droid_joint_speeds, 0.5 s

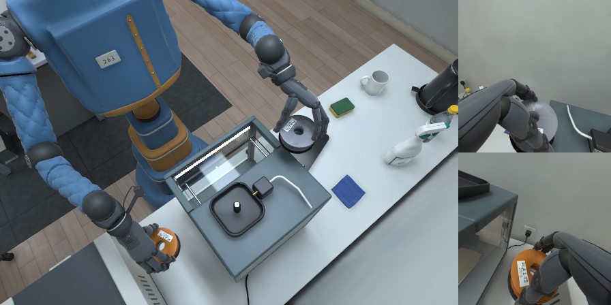R joints 39 22 -24 82 27 -69 35, 637 -228 1091, 8 28 -96, 98 -17 3, 93, tips 18 -12 122, 28 97 125, 6 100 125, -17 94 121. L joints 51 30 -31 97 23 -77 80, 659 232 1266, 43 -45 -78, -79 -61 -8, 89, tips 16 9 123, 27 -89 126, 6 -102 125, -17 -99 121. Torso joints 565. Camera 873 -130 1924, -38 24 -89, 60 80 -4

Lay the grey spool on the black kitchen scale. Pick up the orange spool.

[0.39, -0.11, -0.02, -0.06, 0.02, -0.34, 0.04, 0.18, -0.003, -0.002, 0.000, 0.000, 0.000, 0.000, 0.000, 0.000, 0.000, 0.000, 0.000, 0.000, -0.48, 0.31, 0.16, 0.08, -0.06, 0.34, 0.13, 0.23, 0.000, 0.000, 0.000, 0.000, 0.000, 0.000, 0.000, 0.000, 0.000, 0.000, 0.000, 0.000, 0.000]
